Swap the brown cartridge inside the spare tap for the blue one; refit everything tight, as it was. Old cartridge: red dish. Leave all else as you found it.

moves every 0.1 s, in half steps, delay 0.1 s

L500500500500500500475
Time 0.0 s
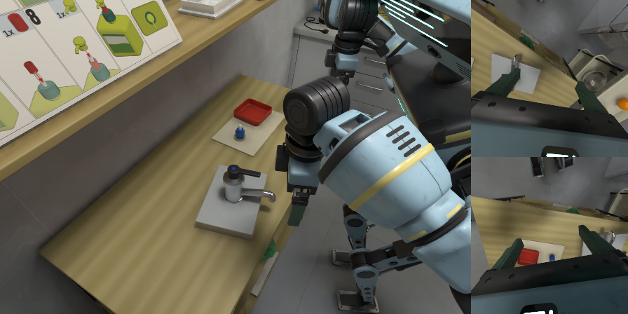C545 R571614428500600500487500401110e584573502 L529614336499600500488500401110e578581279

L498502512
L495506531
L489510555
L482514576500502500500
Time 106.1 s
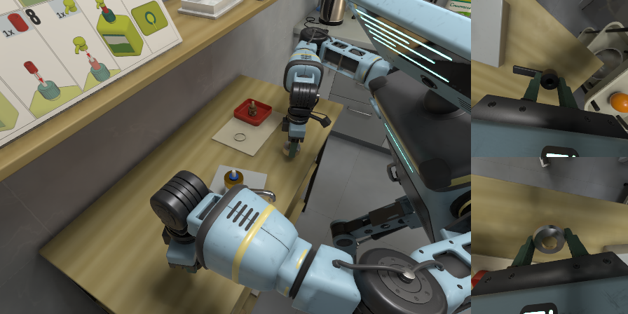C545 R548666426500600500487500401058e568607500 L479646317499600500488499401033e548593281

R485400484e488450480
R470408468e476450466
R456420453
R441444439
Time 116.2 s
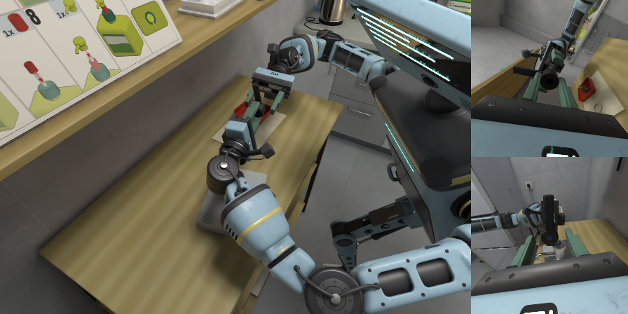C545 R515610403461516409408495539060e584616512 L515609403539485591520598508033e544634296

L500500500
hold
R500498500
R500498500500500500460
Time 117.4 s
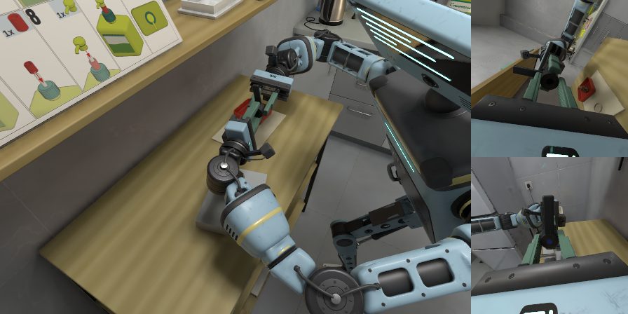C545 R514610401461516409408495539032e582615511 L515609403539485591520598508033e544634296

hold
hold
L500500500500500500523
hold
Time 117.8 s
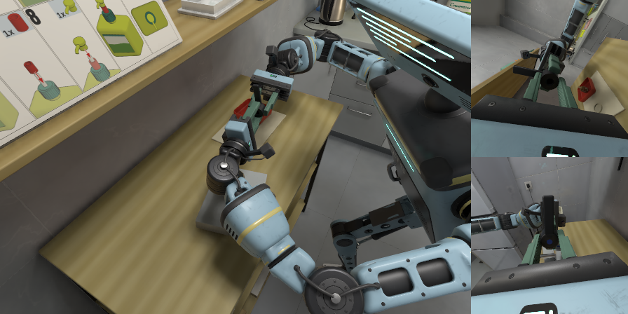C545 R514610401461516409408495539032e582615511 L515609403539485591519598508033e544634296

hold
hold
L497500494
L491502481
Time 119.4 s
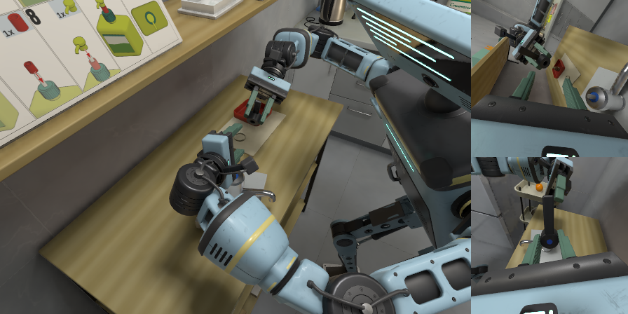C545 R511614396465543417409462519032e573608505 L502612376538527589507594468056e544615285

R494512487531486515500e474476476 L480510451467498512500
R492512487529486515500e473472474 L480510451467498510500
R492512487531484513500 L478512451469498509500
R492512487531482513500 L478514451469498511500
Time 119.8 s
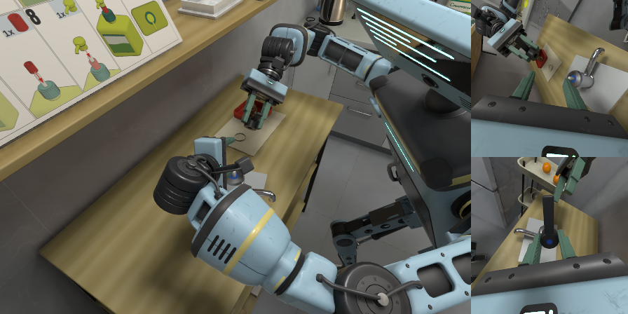C545 R510617393468558425413450499032e567604499 L497614365533551580501584446056e545606284

R492512487529482513500e483490483 L479516449467498512500e505460503
R494514487528480511500e474480466 L479516449467498512500e503458506
R491514485530480509500 L479514449467498512500
R491514485530480509500 L479518449467498510500
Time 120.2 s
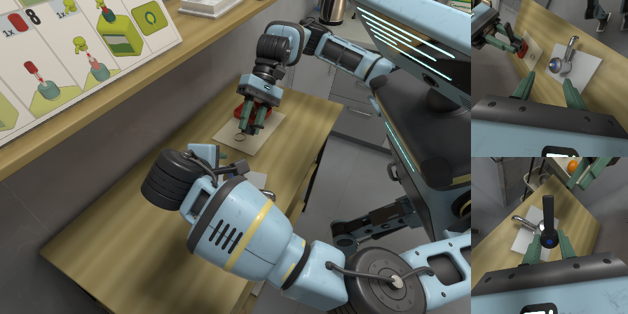C545 R508620390473571435420446474032e561599492 L493618354527571565495569427056e546598285

R492512487528478509500 L479516449469498511500
R492514487526476510500 L479518447469498511500
R491514485526476508500 L481518446467496512500
R493516485528476508500 L481518446467496512500
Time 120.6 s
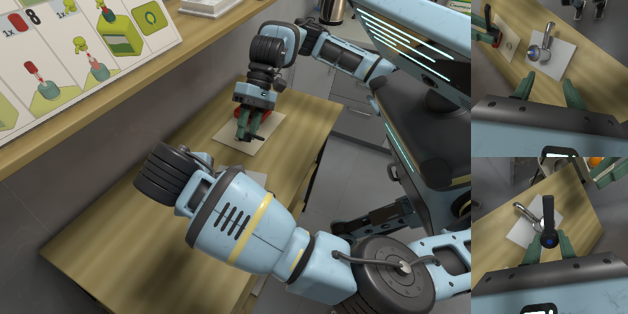C545 R506623387478582447430448450032e555596483 L488621342519586547492549413056e546593286

R494516487527476506500 L479520445467496512500
R492516487527474504500 L481520446469498511500
R492516487525474504500 L481522446469498511500
R491516485525474504500 L480522444468496514500
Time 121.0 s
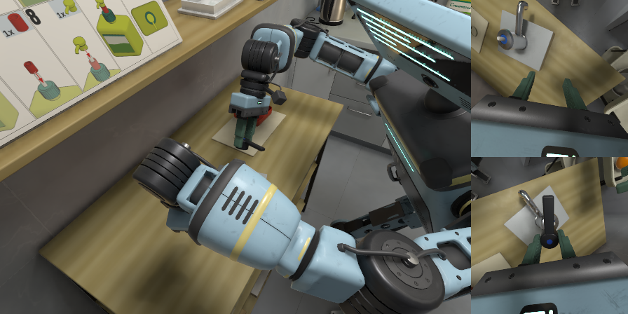C545 R504626385484591461444459428032e550593473 L484626330510596526491527404056e547590286

R491516485525474502500 L481520448470496513500
R491516485524472500500 L484518456473498511500
R491516485524472500500 L488516466479498508500
R491518485524472498500 L492510475487498506500
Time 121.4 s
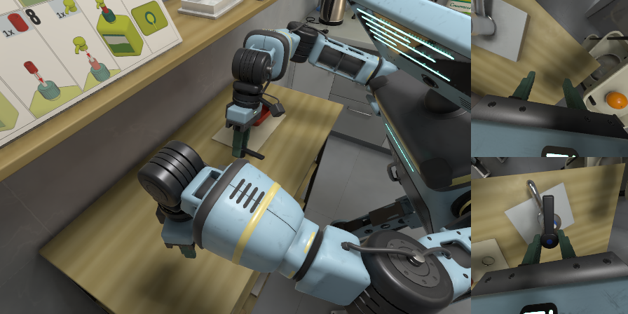C545 R503630381490596475461473412032e546591462 L480630320501600505492505400056e548588285

R491518485522472496500 L495506485492498503500
R491518485522470496500
R492516487522472496500
R492514487517476495500
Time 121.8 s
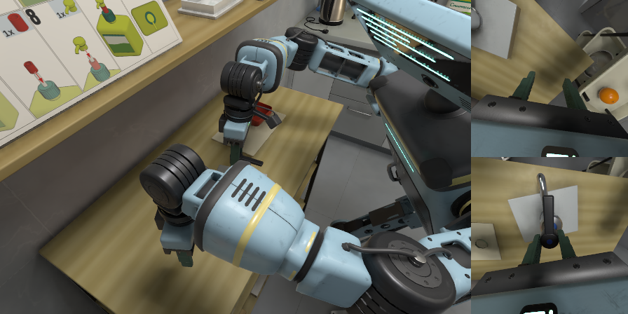C545 R501634378497599491482490402032e544590449 L479631317499600500493500400056e548588284

R494512489513482496500
R495510493510486496500 L500500500
R497504496506492499500
hold
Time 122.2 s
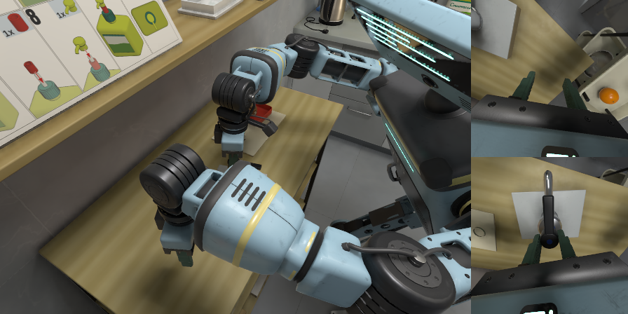C545 R499636376501600500495500400032e543591439 L479631317499600500493500400056e548588284

R500500500
R500500500500500500500
hold
R500504500
R500514500
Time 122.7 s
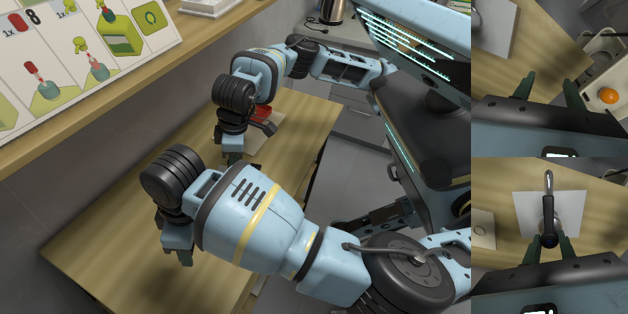C545 R499636376501600500495500400032e543591438 L479631317499600500493500400056e548588284

R502522500
R502526500
R500524500
R500520500
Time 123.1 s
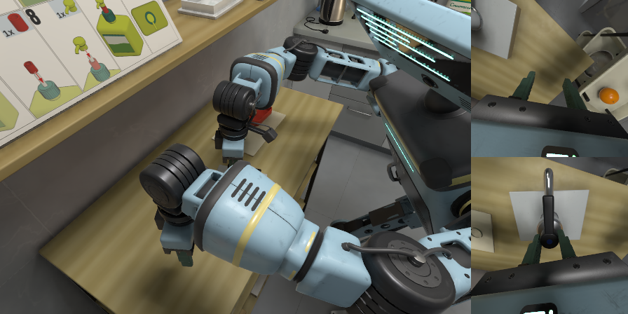C545 R500641376500600500495500400032e542593439 L479631317499600500493500400056e548588284

R500512500
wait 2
R500510500
R500518500
R500522500e498506500
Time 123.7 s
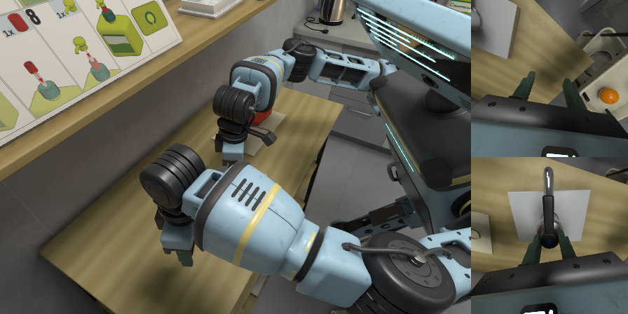C545 R499643376500600500495500400032e542594439 L479631317499600500493500400056e548588284

R500528500e498508500
Re498508502 Le504496499
hold
hold
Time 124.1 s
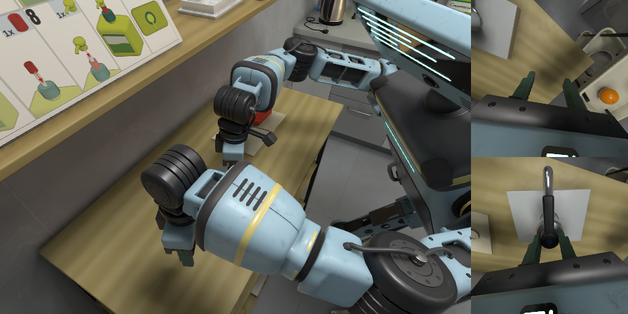C545 R499643376500600500495500400032e542594440 L479631317499600500493500400056e548588284

hold
R502518500
R502508500
R502500500
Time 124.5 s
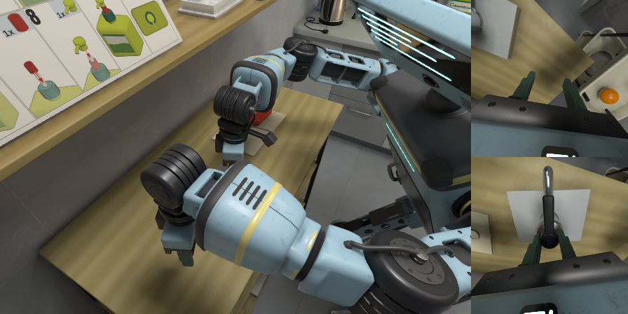C545 R499643376500600500495500400032e542593440 L479631317499600500493500400056e548587284

R500492500
hold
hold
R500488500
R500484500
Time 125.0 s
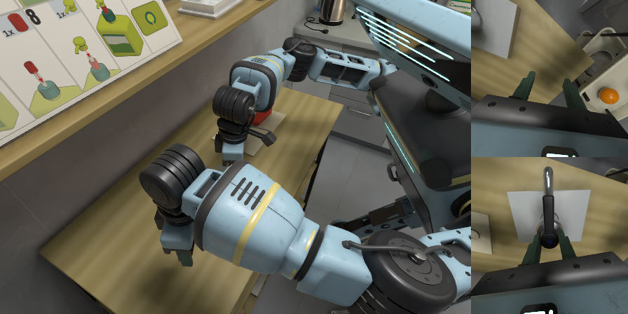C545 R499643376501600500495500400032e542593439 L479631317499600500493500400056e548587284

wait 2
R500492500
R500500500500500500540
R500500500500500500540
R500502500500500500539
hold
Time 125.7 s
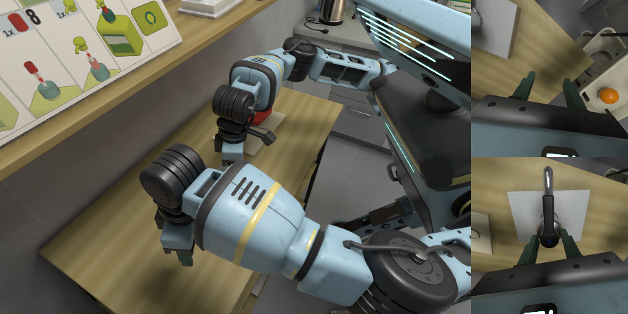C545 R499643376501600500495500400051e542593439 L479631317499600500493500400056e548587284

hold
hold
R502498500
R500484500
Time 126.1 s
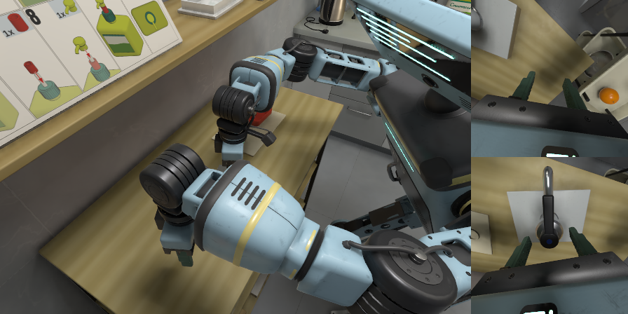C545 R499643376501600500495500400075e542594439 L479631317499600500493500400056e548587284

R502466500
R514446500
R528438499
R542450499
